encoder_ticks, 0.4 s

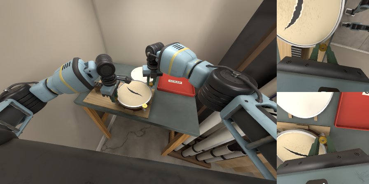R joints 107 -4 -91 39 -92 87 -147, 620 -7 76, 0 0 -100, 19 -98 0, 25. L joints 87 39 -66 107 74 -103 147, 473 186 75, 0 0 -100, -100 10 0, 25. Torso joints 451. Base. Camera 165 11 501, 65 9 -75, 14 -99 0
3269,1999,1018,2496,997,3037,376,25,3041,2489,1293,3260,2893,878,3717,25,451,0,0,2048

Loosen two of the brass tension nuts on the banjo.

3271,2000,1017,2498,999,3037,181,19,3032,2482,1310,3258,2891,864,3916,19,450,0,0,2048
